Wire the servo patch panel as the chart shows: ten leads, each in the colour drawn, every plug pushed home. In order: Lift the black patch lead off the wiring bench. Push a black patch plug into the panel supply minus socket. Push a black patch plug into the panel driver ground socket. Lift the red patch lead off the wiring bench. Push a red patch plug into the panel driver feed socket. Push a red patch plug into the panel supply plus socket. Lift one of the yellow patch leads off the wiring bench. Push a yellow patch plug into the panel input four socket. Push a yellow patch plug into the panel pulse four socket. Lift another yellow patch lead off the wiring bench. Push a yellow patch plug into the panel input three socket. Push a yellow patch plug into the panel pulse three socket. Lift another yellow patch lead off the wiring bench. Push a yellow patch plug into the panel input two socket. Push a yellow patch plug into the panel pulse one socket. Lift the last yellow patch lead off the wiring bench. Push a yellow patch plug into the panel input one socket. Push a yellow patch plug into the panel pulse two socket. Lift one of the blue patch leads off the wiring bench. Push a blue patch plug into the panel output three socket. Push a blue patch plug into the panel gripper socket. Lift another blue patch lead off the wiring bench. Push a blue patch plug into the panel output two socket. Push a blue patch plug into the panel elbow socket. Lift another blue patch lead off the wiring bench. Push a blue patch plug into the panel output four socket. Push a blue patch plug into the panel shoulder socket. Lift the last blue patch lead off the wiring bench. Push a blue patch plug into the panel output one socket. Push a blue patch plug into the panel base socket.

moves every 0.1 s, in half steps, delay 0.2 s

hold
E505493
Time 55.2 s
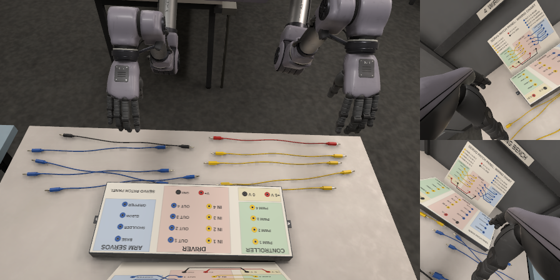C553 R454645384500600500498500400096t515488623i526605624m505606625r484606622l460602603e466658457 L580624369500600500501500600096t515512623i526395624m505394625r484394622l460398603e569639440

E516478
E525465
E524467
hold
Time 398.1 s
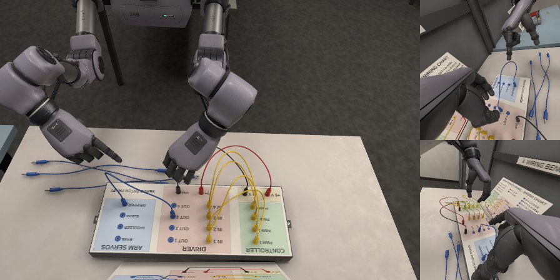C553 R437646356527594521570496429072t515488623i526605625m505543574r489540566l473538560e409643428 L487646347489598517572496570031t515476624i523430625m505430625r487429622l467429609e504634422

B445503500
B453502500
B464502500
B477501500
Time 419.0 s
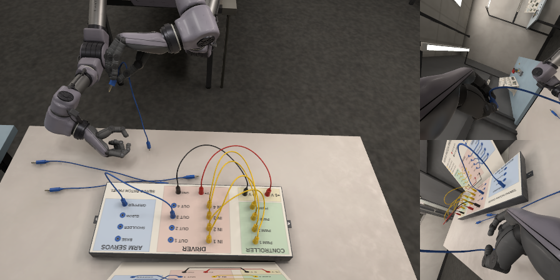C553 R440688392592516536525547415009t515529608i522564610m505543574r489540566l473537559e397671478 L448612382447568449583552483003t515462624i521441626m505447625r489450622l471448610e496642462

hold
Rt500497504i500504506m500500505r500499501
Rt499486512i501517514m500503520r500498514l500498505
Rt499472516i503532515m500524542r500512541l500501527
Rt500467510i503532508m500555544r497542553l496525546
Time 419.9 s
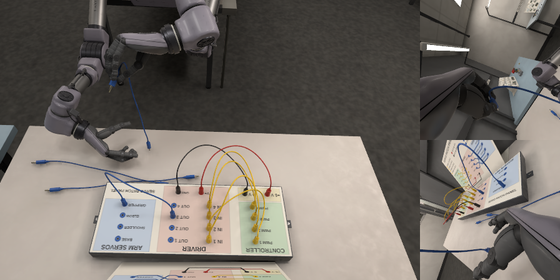C553 R441688392592516536525547415093t515492624i526604625m505595626r485591624l466575611e397671478 L448612382447568449583552483003t515462624i521441626m505447625r489450622l471448610e496642462

Rl498508496
Rt500502501i500498501m500499500r500500499l500498501
R498498500498498502500t500506502i499495501m500494500r501494500l501495502
R496498498492496504500t500509502i499491501m500491500r501490500l502490504
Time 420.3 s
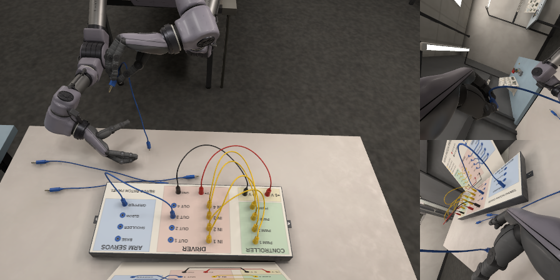C553 R441688392592516536525547415096t515488623i526605625m505606625r484606622l461598605e397671478 L448612382447568449583552483003t515462624i521441626m505447625r489450622l471448610e496642462

R494498498484494508500t500511501i499490500m500489500r501490500l502491503
R494500498478490512500t500510500i499490500m500489500r501489500l502492501
R492500498474488514500t500509499i499491499m500489500r501490500l502492500 L500502500
R492498496472488514500t500508500i499490500m500489500r501489500l502491500
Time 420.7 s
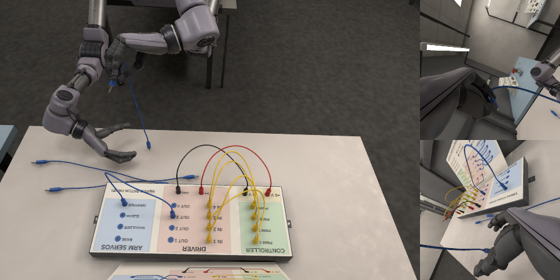C553 R439688392590523538526541412080t515499625i525593626m505595625r485594621l463588609e397670478 L448612382447568449583552483003t515462624i521441626m505447625r489450622l471448610e496642462

R490500498472486516500t500509500i499490500m500489500r501489500l502491500 Lt504485494i499513495
R492500498472486516500t500510500i499490500m500489500r501489500l501494500
R492500496472486516500t500510500i499489500m500489500r501489500l501495500
R492502496472484516500t500509500i500495500m500495500r500495500l501496500
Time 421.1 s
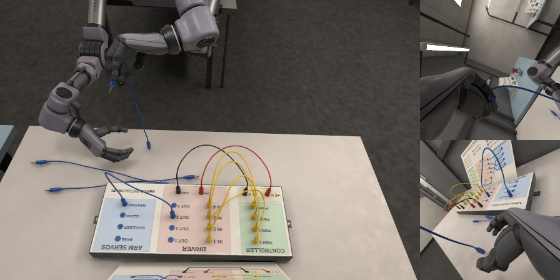C553 R437689392582542540532525409056t515510625i524581626m505581625r486580622l466576609e398668476 L448613382447568449583552483003t515462624i521441626m505447625r489450622l471448610e496642462

R492502496474484516500t500509500i500495500m500495500r500495500 L500502500
R494504496474484516500t500503499i500497499
R494504498474484518500t501510498i499491499m500494499r500498500 Li499514494m500499500
R496504498474484518500t500502500i500499500m500499500
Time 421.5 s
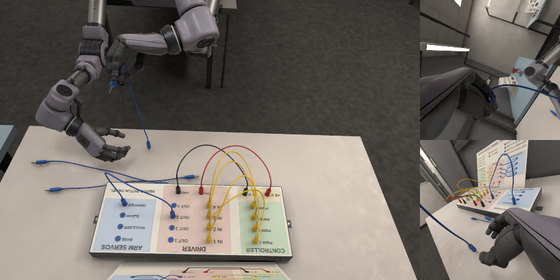C553 R435690391571560538540511409036t515521625i523572626m505572625r487572622l467571609e398667475 L448613382447568449583552483002t516462624i521441626m505450624r489450622l471448610e496642462

R496504496474482518500t500506500i500498500m500499500 Lt503483494i499515494
R498504494476482518500t499498500i500503500m500501500
R500506494476482520500t499498500
R502508496476482520500 Lt503482494i499516494m500500501
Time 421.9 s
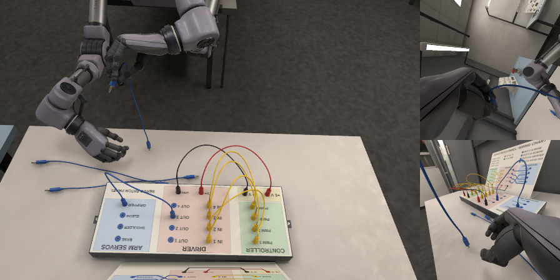C553 R433692390558574534550501413028t516526624i522568625m505569625r487570622l467571609e400665474 L448613382447568449583552483002t516462624i521441625m505449623r489450622l471448610e496642462

R508508498478482520500 Lt503482493
R514506498478482522500
R528506500482484524500
R540508504486486524500
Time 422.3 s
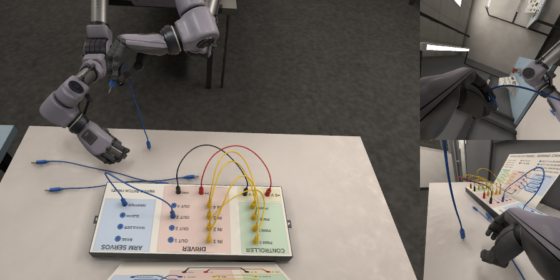C553 R434694389539588526563494423031t515524624i523570625m505570625r487570622l467571609e404664473 L448613382447568449583552483001t515461624i522441626m505449624r489450622l471448610e496642462

R548510509492494516500 Li499518493
R550512515
R542514520500502500500
R536512520500502498500
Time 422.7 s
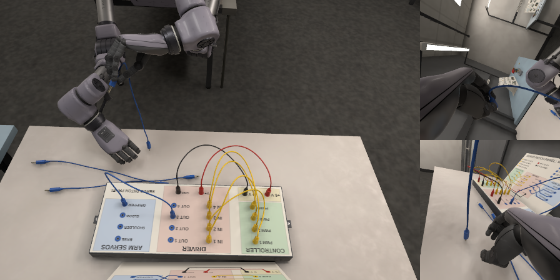C553 R442696390525595520569497428031t515524624i523570625m505570625r487570622l467571609e414664474 L448613382447568449583552483001t515461624i522441626m505449624r489450622l471448610e496642462

R532510522
R528506522
R518504518
R510502512
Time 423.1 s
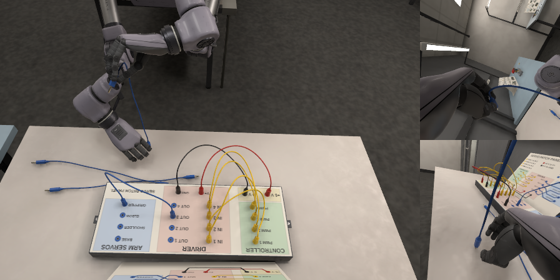C553 R450698394526595520568497427031t515524624i523570625m505570625r487570622l467571609e420668479 L448613382447568449583552483001t515461624i522441626m505449624r489450622l471448610e496642462

hold
hold
hold
R502500504t500502500i500498500m500498500r500498500l500498500
R504500508t501504500i500499500m500499500r500495500l501495500
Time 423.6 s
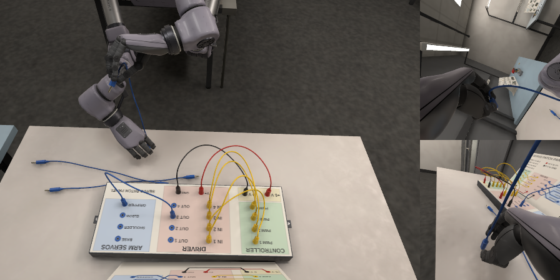C553 R452699396526595520568497427031t515524624i523570625m505570625r487570622l467571609e423670481 L448613382447568449583552483001t515461624i522441626m505449624r489450622l471448610e496642462

Rt500501500i500500501r500499500l500499500
Rt500503500i500498500m500497500r500497500l501497500
Rt500503500i500495500m500496500r500495500l501495500
Ri499494500m500496500r500495500l501495500
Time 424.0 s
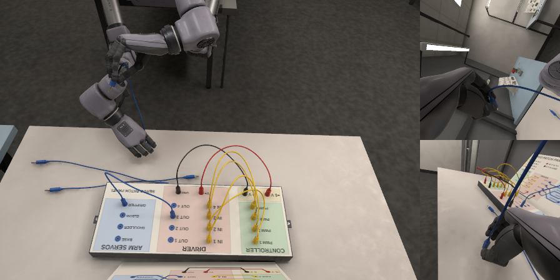C553 R453699397526595520568497427028t515526624i522569626m505569625r487568622l467568609e424671482 L448613382447568449583552483001t515461624i522441626m505449624r489450622l471448610e496642462

Rt500503500m500495500r500495500l501495500
Rt500503500i500495500m500496500r500495500l501495500
Rt500503500i499494500m500495500r500495500l501495500
Rt500503500i499494500m500495500r500495500l501495500
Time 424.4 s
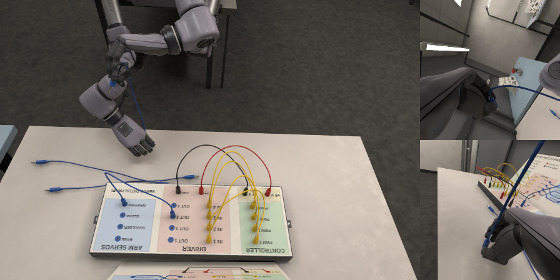C553 R453699397526594520568497427018t515530624i522563626m505563625r488562622l469562609e424671482 L448613382447568449583552483001t515461624i522441626m505449624r489450622l471448610e496642462

Rt500504500i499494500m500495500r500495500l501495500
Rt500504500i499494499m500495500r500495500l501495500
Rt500499500i500499499m500495500r500495500l501495500
Rm500495500 Lt505482493i499518492m500499500
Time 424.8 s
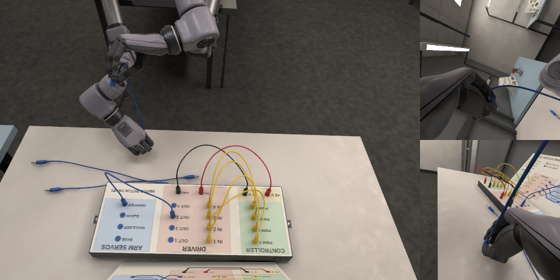C553 R453699397526594520568497427009t515533624i521557626m505557625r489555622l470556609e423671482 L448613382447568449583552483001t515461624i522441626m505449624r489450622l471448610e496642462

Rt501506499i500496499m500500499r500496500l501497500
Rt502517495i499491497m500499498
Rt503525491i499486495m500497497 Lm500499501
Rt503525490i499484494m500496498
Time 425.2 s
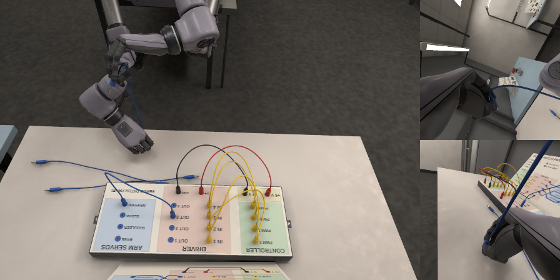C553 R452699397526594520568497427007t515532624i521557625m505552625r489551622l471552609e423671482 L448613382447568449583552483001t515461624i522441625m505449624r489450622l471448610e496642462

R502492502i499483493m500495498 L504506498504498500500t504481492i498519492
R502480504502500500500t504521491i498481492m500494497 L508514496508496498500t504480492
R502464504t504514495i499485494m500495498 L516524492514490496500
R500450500t504513495 L522534488520486494500
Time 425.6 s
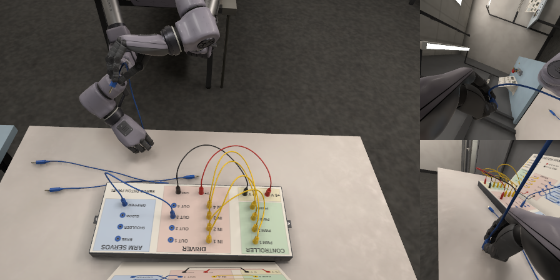C553 R453698398526594520568497427003t514538623i521558626m505554624r489549622l471551609e424671482 L449614382448569450584552485001t515461624i522441625m505449624r489450622l471448610e496642462

R498442494498500500500 L526540488524484494500t505479491i498520491
R496444488496500500500m500496498 L528542488526482494500
R494446480492500500500 L530542490526480494500
R490444474490498500500 L532544492526478494500
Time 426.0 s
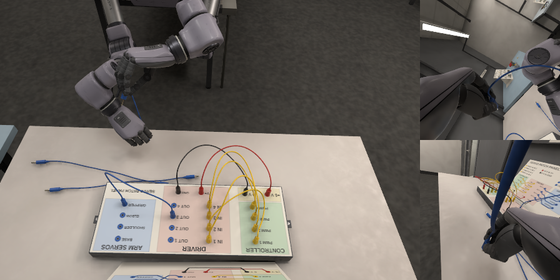C553 R453687397526595520568496427003t514537623i521557626m505553624r489549622l471551609e424668480 L454622380456578457587550502001t515461624i522441625m505449624r489450622l471448610e497643462

R484442472488498500500 L532542492524478494500
R478440470484498500500 L532542492524480494500
R472438468482498502500 L530540494524480494500
R466432468482496502500 L532540496524478494500
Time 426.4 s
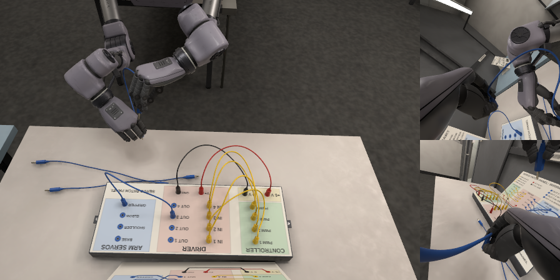C553 R450674391526596512569490428003t514537623i521557626m505553624r489549622l471551609e423662476 L461632378466588467587543525001t515461624i522441625m505449624r489450622l471448610e498646463

R460428466480494502500 L532538498524478494500
R454426467478494504500 L530536498522478494500
R454430469478494504500t504516494i499485494 L528532498520480496500
R458440474482496504500t504515495 L524528500516482496500
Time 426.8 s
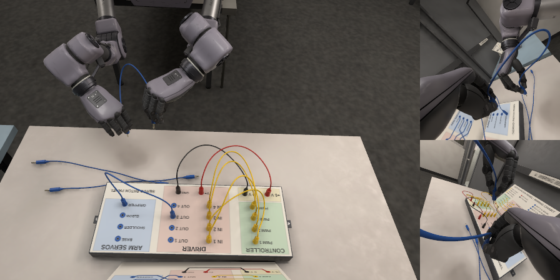C553 R441659384523597498572482433003t514537623i521557626m505552624r489549622l471551609e417656470 L469641377474594479582533546001t515461624i522441625m505449624r489450622l471448610e499647463

R470456482486496504500 L518520500512486496500
R482474490490496502500 L508510500506492498500
R492488496 L504504500
R496496498i499486495
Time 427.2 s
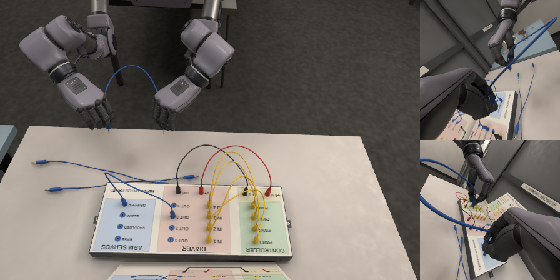C553 R433648378520597487575476438003t515536624i521557626m505552624r489549622l471551609e411649466 L473646377479597486577525559001t515461624i522441625m505449624r489450622l471448610e499649464

hold
hold
hold
B501500500
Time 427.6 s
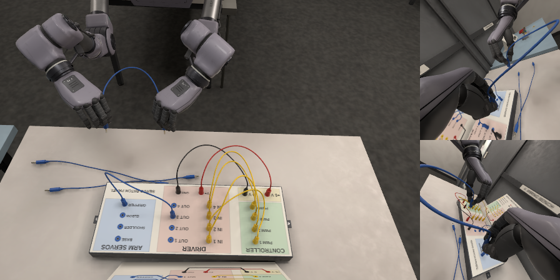C553 R433646378520597486575475439003t515536624i521557626m505552624r489549622l471551609e410648465 L474647377479597486577525559001t515461624i522441625m505449624r489450622l471448610e499649464

B508500500
B521500500
B534501500
L500494492500500500500 B546501500
B554501500
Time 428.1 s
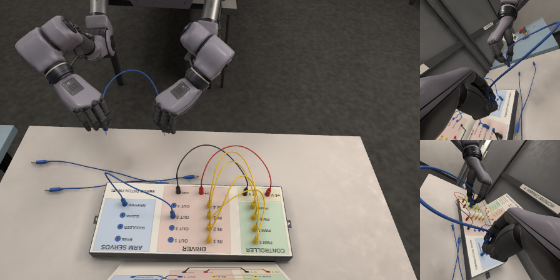C553 R433647375520597486575475439003t515536624i521557626m505552624r489549622l471551609e410648461 L474647374479597486577525559001t515461624i522441625m505449624r489450622l471448610e499649460

B560501500
B559501500
B555500500
B549500500
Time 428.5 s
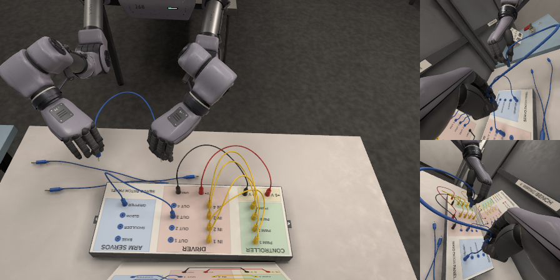C553 R433647355520597486575475439003t515536624i521557626m505552624r489549622l471551609e410648438 L474647354479597487577525559001t515461624i522441625m505449624r489450622l471448610e499649437

B537501500
B524501500
B510500500
hold
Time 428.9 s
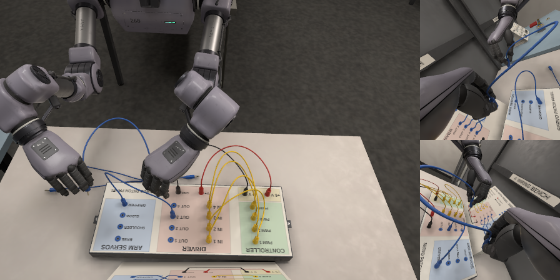C553 R432646329520597486575475439003t515536624i521557626m505552624r489549622l471551609e410648417 L473646328479597486577525559001t515461624i522441625m505449624r489450622l471448610e499649415

hold
hold
R502498498
hold
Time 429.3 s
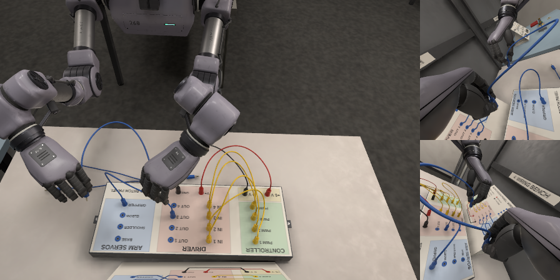C553 R432647327520597486575475439003t515536624i521557626m505552624r489549622l471551609e410648414 L473647327479597487577525559001t515461624i522441625m505449624r489450622l471448610e499649413

hold
hold
R504498496504500500500t503514495i499485494 L502500494504500500500
R510496492510502498500 L504500486508498500500
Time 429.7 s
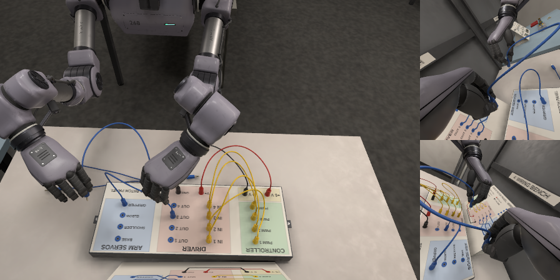C553 R432647327520597486575475439003t515536624i521557626m505552624r489549622l471551609e410648414 L473647327479597487577525559001t515461624i522441625m505449624r489450622l471448610e499649413

R518496488516504498500 L510500476514498500500
R524502486524504498500 L514506472522496502500
R528510490530506500500 L520512476528494502500
R528518494530506500500t504517494i499484493 L522520480528492502500
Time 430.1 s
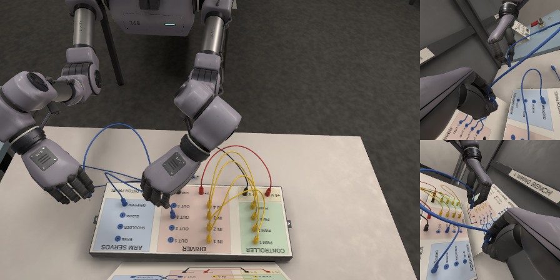C553 R434646326521597491574478437003t515536624i521557626m505552624r489549622l471551609e410643413 L474647325479597491576522561001t515461624i522441625m505449624r489450622l471448610e500643410

R528532498526506500500t504520493i499483493m500496498 L520534486520492504500i498521491m500498501
R522548502520506500500t504521492i499482492m500495497 L516552488512492504500
R512570506510506500500t504522492 L508574496506496502500
R502588508502502500500 L502588504502498500500
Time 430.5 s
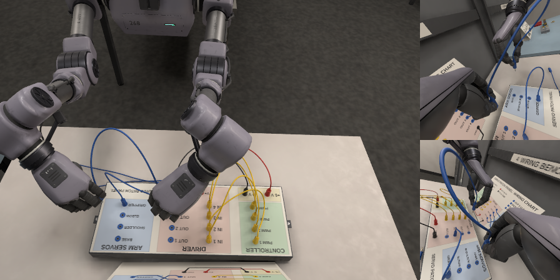C553 R440650325522597513571493430003t515536624i521556626m505552624r489549622l471551609e412631410 L478651320477597511573510568001t515461624i522441625m505449625r489450622l471448610e504630407

R498600514 L500596512502500500500
R498594518t503522492i499485495m500497499r500499500l500499500 L500588514
R500582520500500500500t502518494i499487496 L500578512
R500564520i499486495m500497499 L500562512
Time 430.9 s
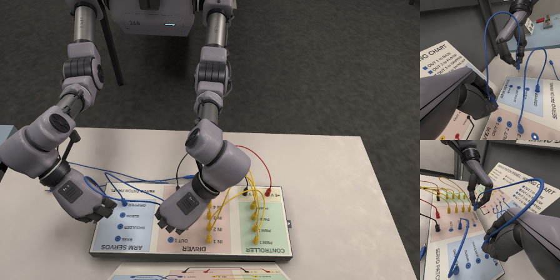C553 R442668327523596517570497428003t515536624i521556626m505552624r489549622l471551609e413641412 L479670321476596514571507570001t515461624i522441625m505448625r489450622l471448610e505637408

R500548518t503517494m500496499r500499500l500498500 L500546508
R500532514i499484494r500499500 L500532506
R502518508 L500518504
R500510504 L500510502
